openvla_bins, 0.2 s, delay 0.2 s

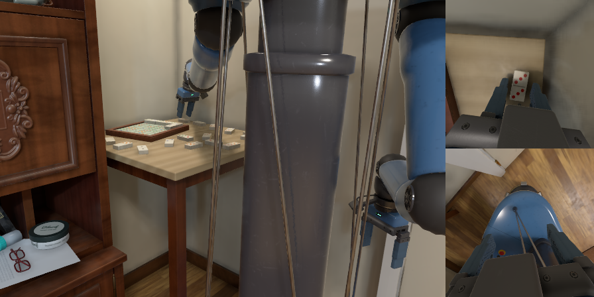R 404 264 871, -2 97 26, 36 25 -90, 94. L -176 -158 1555, -24 84 48, 73 -17 66, 41. Base. Camera 1078, 2 -96 -26

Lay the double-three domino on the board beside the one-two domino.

128 128 128 128 128 128 255 128 128 128 128 128 128 112 128 128 128
